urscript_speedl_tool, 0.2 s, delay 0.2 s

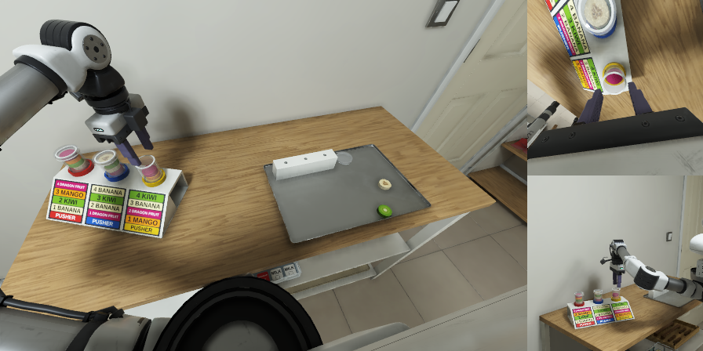R -290 335 365, 0 100 0, 15 0 99, 46. Base. Head -15 49. Camera 507, 0 75 66, 100 0 0

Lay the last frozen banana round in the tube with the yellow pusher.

speedl(in_tool([-0.235, 0.049, -0.001, 0.00, 0.00, 0.00]), a=5)
rq_move(149)
set_base([0.000, 0.000, 0.00])
set_head([0.00, 0.00])
